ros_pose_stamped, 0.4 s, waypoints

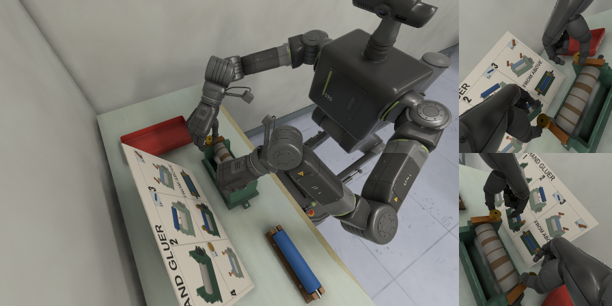R 591 -72 144, -1 0 -100, 88 48 0, 18, tips 26 23 124, 15 69 125, 6 43 74, -10 40 66, -21 39 60. L 593 90 143, 0 0 -100, -88 47 0, 20, tips 6 -21 124, 16 -69 125, 6 -43 74, -10 -40 66, -21 -39 60. Base. Camera 740 318 681, -30 -49 -82, -87 49 2
right_pose: {position: {x: 0.5910, y: -0.0719, z: 0.1440}, orientation: {x: -0.509, y: -0.861, z: 0.000, w: 0.004}}
right_gripper: {position: 0.0184}
right_thumb: {thumb_x: 0.0263, thumb_y: 0.0229, thumb_z: 0.1241}
right_index: {index_x: 0.0149, index_y: 0.0691, index_z: 0.1253}
right_middle: {middle_x: 0.0063, middle_y: 0.0434, middle_z: 0.0741}
right_ring: {ring_x: -0.0099, ring_y: 0.0402, ring_z: 0.0658}
right_little: {little_x: -0.0214, little_y: 0.0393, little_z: 0.0596}
left_pose: {position: {x: 0.5933, y: 0.0898, z: 0.1430}, orientation: {x: 0.513, y: -0.858, z: 0.000, w: 0.000}}
left_gripper: {position: 0.0201}
left_thumb: {thumb_x: 0.0063, thumb_y: -0.0213, thumb_z: 0.1241}
left_index: {index_x: 0.0155, index_y: -0.0693, index_z: 0.1255}
left_middle: {middle_x: 0.0064, middle_y: -0.0434, middle_z: 0.0745}
left_ring: {ring_x: -0.0097, ring_y: -0.0401, ring_z: 0.0664}
left_little: {little_x: -0.0208, little_y: -0.0390, little_z: 0.0596}
base: {forward: 0.0000, left: 0.0000, turn_left: 0.000}

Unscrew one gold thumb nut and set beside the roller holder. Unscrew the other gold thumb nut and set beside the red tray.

right_pose: {position: {x: 0.5681, y: -0.1092, z: 0.1430}, orientation: {x: -0.511, y: -0.859, z: 0.000, w: 0.001}}
right_gripper: {position: 0.0164}
right_thumb: {thumb_x: 0.0099, thumb_y: 0.0258, thumb_z: 0.1241}
right_index: {index_x: 0.0145, index_y: 0.0693, index_z: 0.1253}
right_middle: {middle_x: 0.0061, middle_y: 0.0437, middle_z: 0.0734}
right_ring: {ring_x: -0.0097, ring_y: 0.0404, ring_z: 0.0659}
right_little: {little_x: -0.0211, little_y: 0.0393, little_z: 0.0597}
left_pose: {position: {x: 0.5548, y: 0.0882, z: 0.1435}, orientation: {x: 0.512, y: -0.859, z: 0.002, w: 0.001}}
left_gripper: {position: 0.0160}
left_thumb: {thumb_x: 0.0183, thumb_y: -0.0254, thumb_z: 0.1244}
left_index: {index_x: 0.0149, index_y: -0.0699, index_z: 0.1254}
left_middle: {middle_x: 0.0062, middle_y: -0.0437, middle_z: 0.0740}
left_ring: {ring_x: -0.0097, ring_y: -0.0401, ring_z: 0.0666}
left_little: {little_x: -0.0214, little_y: -0.0390, little_z: 0.0595}
base: {forward: 0.0001, left: -0.0005, turn_left: -0.004}
